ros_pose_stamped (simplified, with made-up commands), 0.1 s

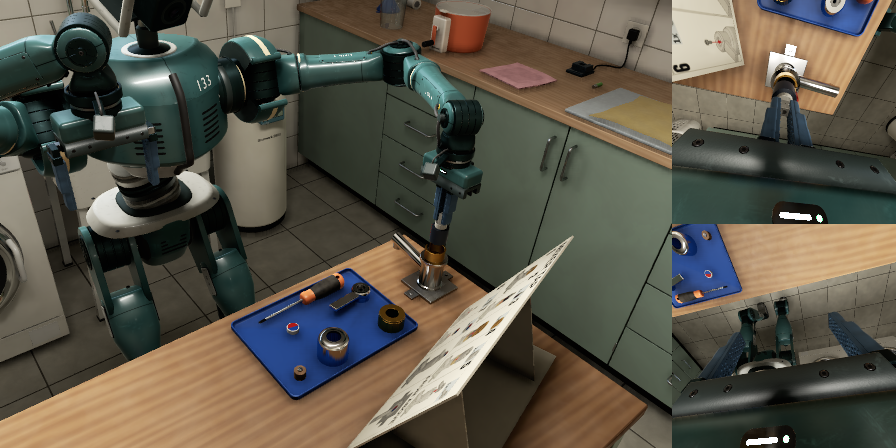R 351 -207 366, 0 0 -100, 0 -100 0, 110. L 502 362 183, 1 -2 -100, -100 1 -1, 10. Base. Camera 1101 -419 821, -63 53 -57, 62 78 5
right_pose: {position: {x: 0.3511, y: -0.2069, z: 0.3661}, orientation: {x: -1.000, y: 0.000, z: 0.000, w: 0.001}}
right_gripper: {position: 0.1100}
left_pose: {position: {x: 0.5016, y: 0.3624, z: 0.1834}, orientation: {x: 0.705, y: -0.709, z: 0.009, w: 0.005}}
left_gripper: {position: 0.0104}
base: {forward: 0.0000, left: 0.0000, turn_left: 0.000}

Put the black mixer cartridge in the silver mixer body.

left_pose: {position: {x: 0.4986, y: 0.3643, z: 0.1604}, orientation: {x: 0.704, y: -0.710, z: 0.009, w: 0.004}}
left_gripper: {position: 0.0000}
